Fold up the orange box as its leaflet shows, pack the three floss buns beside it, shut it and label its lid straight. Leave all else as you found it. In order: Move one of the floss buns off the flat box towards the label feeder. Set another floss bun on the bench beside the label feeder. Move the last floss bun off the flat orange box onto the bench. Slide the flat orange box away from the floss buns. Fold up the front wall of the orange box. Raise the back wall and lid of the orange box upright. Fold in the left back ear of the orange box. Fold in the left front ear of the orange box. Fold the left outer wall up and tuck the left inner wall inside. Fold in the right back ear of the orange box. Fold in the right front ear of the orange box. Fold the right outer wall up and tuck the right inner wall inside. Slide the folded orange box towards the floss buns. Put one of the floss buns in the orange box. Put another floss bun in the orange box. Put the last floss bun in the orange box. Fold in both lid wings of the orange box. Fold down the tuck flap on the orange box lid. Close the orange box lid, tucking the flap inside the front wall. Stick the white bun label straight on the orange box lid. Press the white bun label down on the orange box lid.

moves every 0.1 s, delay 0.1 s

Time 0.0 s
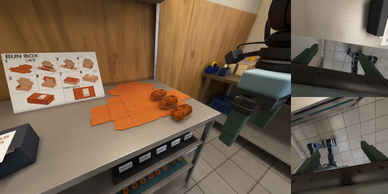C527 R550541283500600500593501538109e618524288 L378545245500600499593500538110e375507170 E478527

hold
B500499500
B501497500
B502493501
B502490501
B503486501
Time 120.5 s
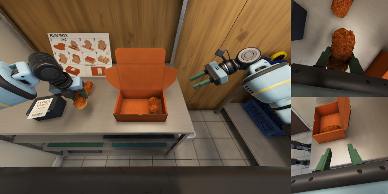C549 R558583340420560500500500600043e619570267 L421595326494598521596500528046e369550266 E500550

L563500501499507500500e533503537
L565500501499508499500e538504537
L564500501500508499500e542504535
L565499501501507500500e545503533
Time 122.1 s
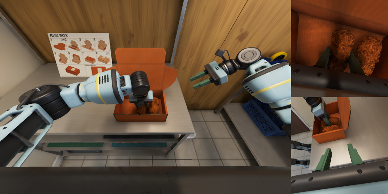C549 R558583340420560500500500600043e619570267 L493618326500598521600500499058e419564294 E500550

hold
hold
hold
L500474500
L500448500
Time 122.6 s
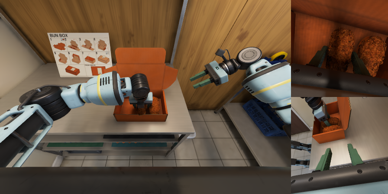C549 R558583340420560500500500600043e619570267 L493618326500598521600500499065e419562294 E500550

L496439500e495468505
L487450499
L466469500
L444490500
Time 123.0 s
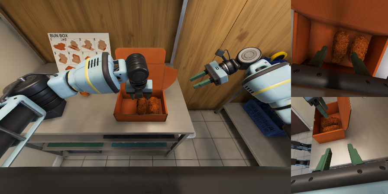C549 R558583340420560500500500600043e619570267 L489595327500598521600500499065e412552295 E500550

L433500499
L432501499e442498472
L433501498e445496468
L432501499e449496464
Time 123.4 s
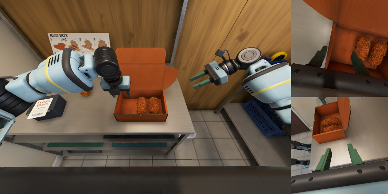C549 R558583340420560500500500600043e619570267 L457594326500598521600500499065e388551283 E500550

L432502499e453497461
L432501500500499500503e459497460
L438501507e469496466
L445500516500500500512
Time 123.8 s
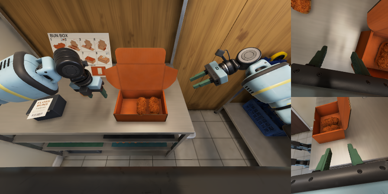C549 R558583340420560500500500600043e620570267 L429595328500598521600500499068e370550267 E500550

L455501530
L462501543500500501510
L467502551
L470504554
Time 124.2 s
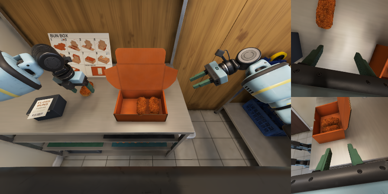C549 R558584340420560500500500600043e619570267 L413595341500598521600500499087e371550268 E500550

L472511553
L475517547e525502525
L484514530
L495505512
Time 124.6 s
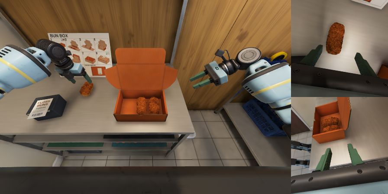C549 R558584340420560500500500600043e619570267 L402600362501598520600500499087e380551277 E500550

hold
hold
hold
hold
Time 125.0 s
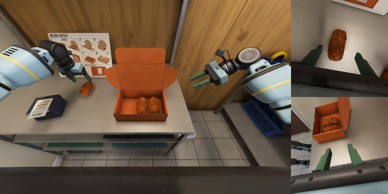C549 R558583340420560500500500600043e619570267 L401600363500598521600500499087e380551278 E500550

L498512502
L497523503
L496528503
L497527504500499500490
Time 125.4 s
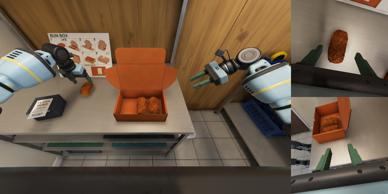C549 R558583340420560500500500600043e619570267 L400608364500598521600500499087e381554278 E500550

L498527502
L499526501500500500464
L499517500
L500507500
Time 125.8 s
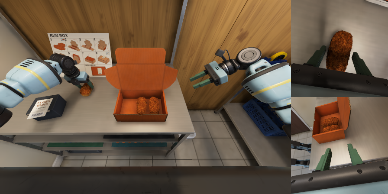C549 R558583340420560500500500600043e619570267 L400618365500598521600500500056e383559279 E500550

L501502500
L501502500
L500502500
L500503500
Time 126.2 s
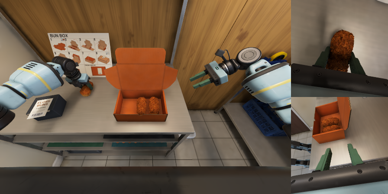C549 R558583340420560500500500600043e619570267 L400619365500598521600500500048e383559279 E500550

hold
L500499499
L500485497
L500471495e491485496
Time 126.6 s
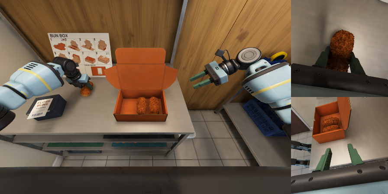C549 R558583340420560500500500600043e619570267 L400618365500598521600500500048e382558278 E500550

L500475497500500500497
L500489498500500500496
hold
L500500501500500500503
